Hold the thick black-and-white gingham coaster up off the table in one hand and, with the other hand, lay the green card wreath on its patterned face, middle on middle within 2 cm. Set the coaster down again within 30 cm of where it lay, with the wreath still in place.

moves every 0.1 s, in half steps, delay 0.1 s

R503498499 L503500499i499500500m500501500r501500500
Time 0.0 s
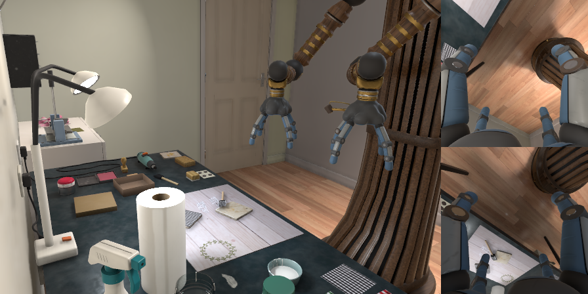C516 R555587592500600500546500411196t500390679i609500679m500609679r391500679e591521690 L611578507500600500455500589196t500610679i610500679m500390679r390500679e647514605

R497494493499498502500t500506500i494500500m500494500r506500500 L495494497499500502500t500494500i494500500m500506500r506500500
R489486483498492503500t500512500i489500500m500489500r511500500 L484488492498502503500t500488500i488500500m500512500r512500500
R479476474494486506500t500509500i494500500m500494500r506500500 L468480486496506502500t500489500i488500500m500512500r512500500
R469468463490482508500t500508502i487500503m500487503r513500503 L455474481493506503500t500491500i489500500m500511500r511500500
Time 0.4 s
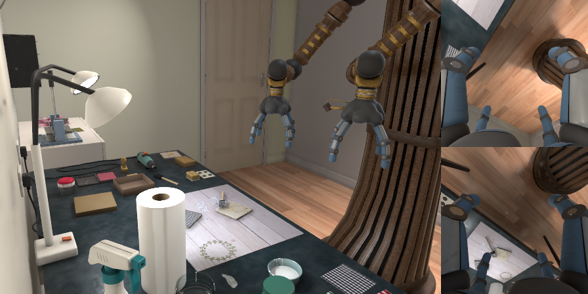C516 R553585589499600499549499413182t500399679i601500679m500601679r399500679e589520689 L608576506499600499456501590182t500601679i601500679m500399679r399500679e646514605

R457458453488478511500t500496500i499500500m500499500r501500500 L440466475491508506500t500494500i489500500m500511500r511500500
R449452446487474513500t500499499i498500499m500498499r502500499 L429458470490510508500t500495500i489500500m500511500r511500500
R446446441484472513500t500500499 L425454468489510510500t500495500i489500500m500511500r511500500
R447446439484472513500t500505501i495500501m500495501r505500501 L423454469487510508500t500493500i489500500m500511500r511500500
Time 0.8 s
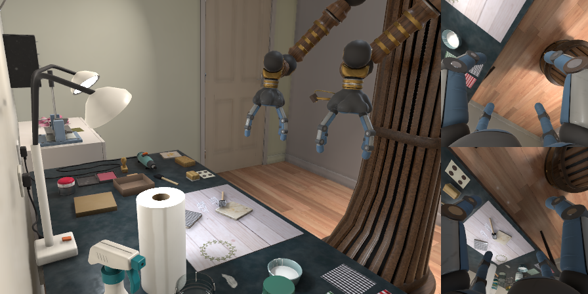C516 R542576578492599489565497424178t500400679i597500680m500597680r403500680e581515686 L593568500495600492462505592160t500592679i587500679m500413679r413500679e640511601

R447446439484472513500t500518502i475500502m500475502r525500502 L421454468487512508500t500492500i489500500m500511500r511500500
R447444439484470513500t500501500i501500500m500501500r499500500 L421452468487512508500t500491500i489500500m500511500r512500500
R446444441483470515500t500496498i507500498m500507498r493500498 L421452468489510510500t500491500i488500500m500512500r512500500
R444446440483470515500t500491498 L421452468488510511500t500491500i488500500m500512500r512500500e461470475
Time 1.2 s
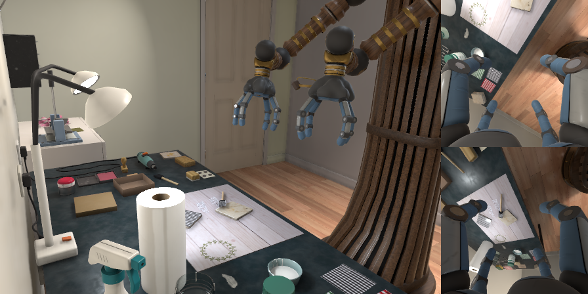C516 R529564564486596475581496441159t500409680i587500681m500587681r413500681e572507681 L575557493489598484469512594138t500583679i574500679m500426679r426500679e633507595

R444446440484470513500 L421454468486512510500t500491500i488500500m500512500r512500500e461468475
R444446440486472515500 L421454468487512508500t500491500i488500500m500512500r512500500
R444446440484472518500e467458474 L421454468489512510500t500491500i488500500m500512500r512500500
R445446438484472521500 L421452468488512511500t500489500i488500500m500512500r512500500
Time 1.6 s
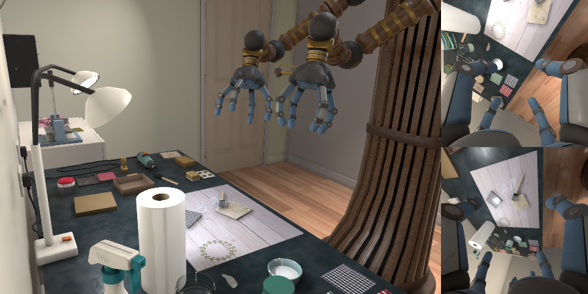C516 R516553550484591462592500461175t500403679i597500679m500597679r403500679e564498676 L556547485482596477476518595112t500571679i560500679m500440679r440500679e624500589

R444444440486474522500 L424452467486510510500t500488500i487500500m500513500r513500500
R446446441487476523500 L424452467486510510500t500488500i487500500m500513500r513500500
R446446441488478526500 L421454468489512510500t500487500i487500500m500513500r513500500
R446446441489478528500 L421454468489512510500t500487500i487500500m500513500r513500500e466460461
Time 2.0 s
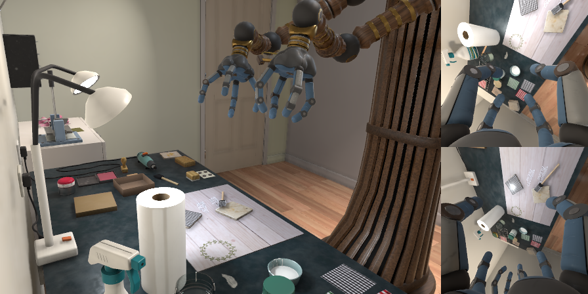C516 R503541536479584450597513480175t500403679i597500679m500597679r403500679e557489669 L537537478474592471483526595083t500557679i545500679m500455679r455500679e617493582

R446448441490478527500 L421454468489512510500t500487500i487500500m500513500r513500500e469460460
R444446440488478526500 L420452469488512511500t500487500i487500500m500513500r513500500e471460457
R444446440487478527500 L423452469488512511500t500487499i493500499m500506499r506500499
R446448441487478527500 L425454468489510510500t500487499i494500499m500506499r505500499
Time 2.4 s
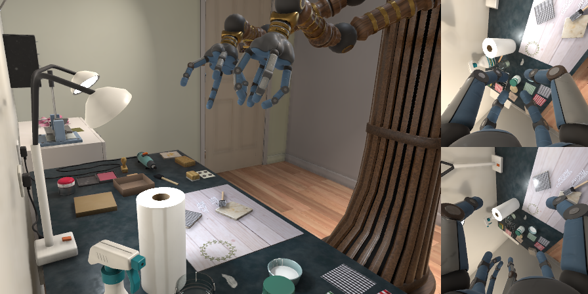C516 R489529522473574439595531496175t500403679i597500679m500597679r403500679e553481661 L518527470466588466490533594052t500540679i531500680m500469680r470500680e610485574

R446448441488480526500 L435460472490510508500t500496500r503500499
R446448443488480526500 L445466478490510508500t500494497i485500494m500515494r515500494
R452452449489480524500 L459474483493506507500t500498500i499500500m500501500r501500500
R459460457491484521500 L472480489496504507500t500496501
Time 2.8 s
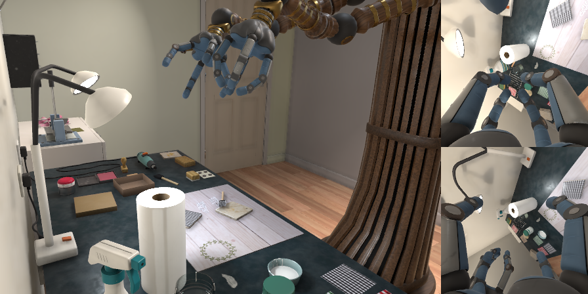C516 R477517508472564428587548508175t500403679i597500679m500597679r403500679e551473650 L503519464460583462494539592033t500531677i521500676m500478676r478500676e606477565

R470470469494490517500 L487488494t500499502
R481480481495492511500 L497496501t500499500i501500500m500500501r500500501
R489486491496496507500 L503498502499502502500t500490495i485500493m500515493r515500493
L503498502t500498500i501500501m500499501r499500501
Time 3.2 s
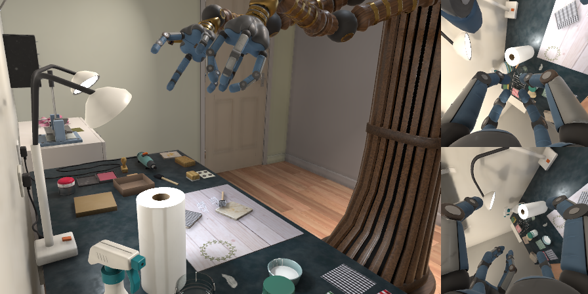C516 R470511501472558423581557514175t500403679i597500679m500597679r403500679e552469641 L500517463458582461495540591034t500528679i525500678m500475678r475500678e605475562

Li504500502m500496501
Lr491500504
R504498501 Lr496500501
hold
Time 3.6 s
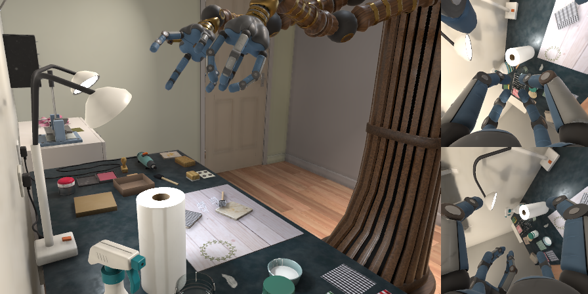C516 R470511501471557423580558513175t500403679i597500679m500597679r403500679e552469641 L500517463457582461495541591033t500526679i526500679m500474678r474500679e605475563

hold
R509496501 L507496500
R509494501 L509496501
hold
R507496500
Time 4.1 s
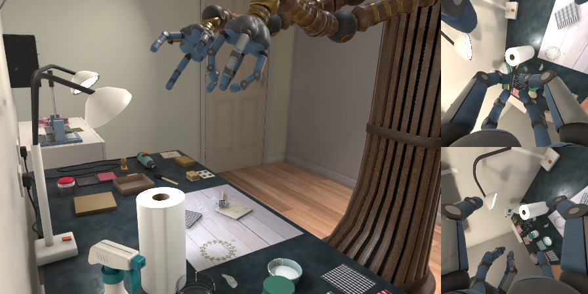C516 R470511501471557423580558513175t500403679i597500679m500597679r403500679e552469641 L501516463457582461495541591034t500527679i526500679m500474679r473500679e605476563

hold
hold
R504500501 L503500499
R506504502e501496484 L504506501e493496488
R506510502e500504486 L504512501e495504490
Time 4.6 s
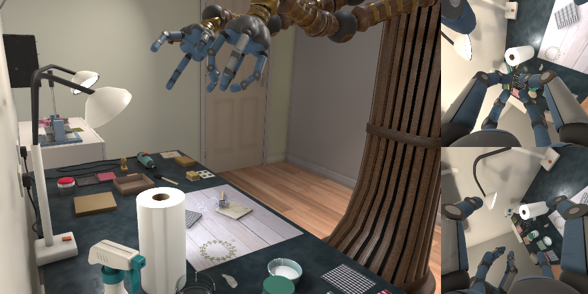C516 R470511501471557423580558513175t500403679i597500679m500597679r403500679e552469641 L500517463457582461495541591034t500527679i526500679m500474679r473500679e605476563

R503516502e501516484 L504518501e494514487
R504524501e503524481 L503524499e495522485
R504530501e505530482 L503530499e498528484
R506536502e505534482 L504536501e498530484
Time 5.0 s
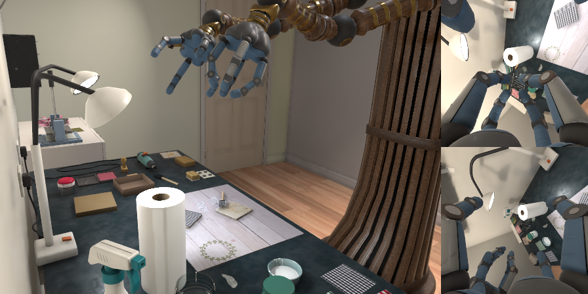C516 R470515501471557423580558513175t500403679i597500679m500597679r403500679e551473641 L501521463457582461495541591034t500527679i526500679m500474679r473500679e605480563

R506542502e508536481 L504542501e500532486
R504538501e506534480 L504540501e498530484
R504532501e505532482 L504534501e497530486
R506530502e504532483 L504532501e497528486
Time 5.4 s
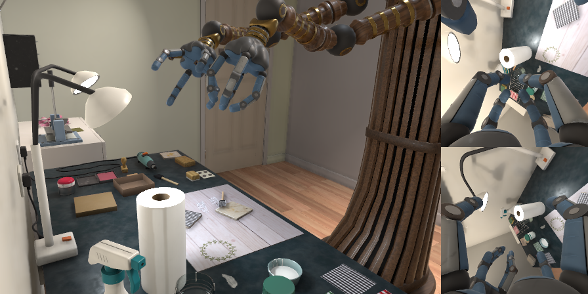C516 R470524501471557423580558513175t500403679i597500679m500597679r403500679e552481641 L500529463457582461495541591034t500527679i526500679m500474679r473500679e605488563

R506528502e504530483 L504530501e497526486
R503528502e502528482 L504528501e495526485
R503530502e502530482 L503532499e495528485
R504532501e504532483 L503534499e495530485
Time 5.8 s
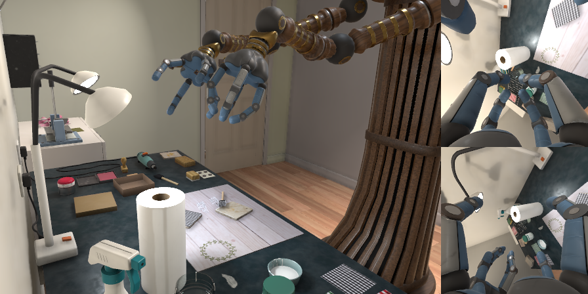C516 R470532501471557423580558513175t500403679i597500679m500597679r403500679e552488641 L501538463457582461495541591034t500527679i526500679m500474679r473500679e605495563

R504534501e504534483 L504536501e497532486
R504534501e504534483 L504534501e497532486
R506532502e504534483 L504532501e497530486
R506532502e504534483 L503532499e497528486
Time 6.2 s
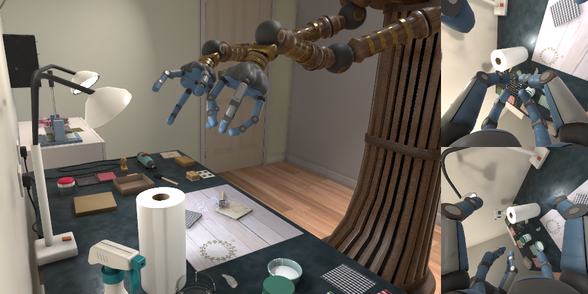C516 R470540501471557423580558513175t500403679i597500679m500597679r403500679e552496641 L501546463457582461495541591034t500527679i526500679m500474679r473500679e605503563

R506534502e504534483 L504534501e497530486
R504532501e504532483 L504532501e497530486
R504530501e504532483 L503532499e497530486
R504532501e504532483 L503534499e497530486
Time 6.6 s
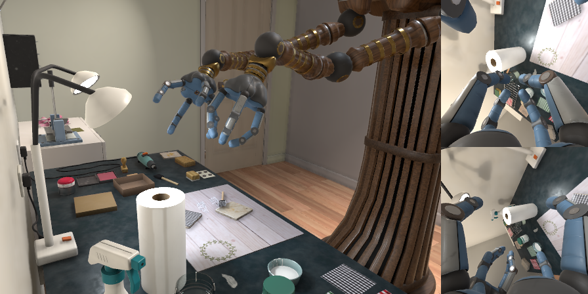C516 R470547501471557423580558513175t500403679i597500679m500597679r403500679e552504641 L501553463457582461495541591034t500527679i526500679m500474679r473500679e605511563

R504532501e504532483 L504532501e496530488
R504532501e504534483 L504532501e496530488
R506534502e504534483 L503534499e497532486
R506532502e503532485 L502534501e497530486
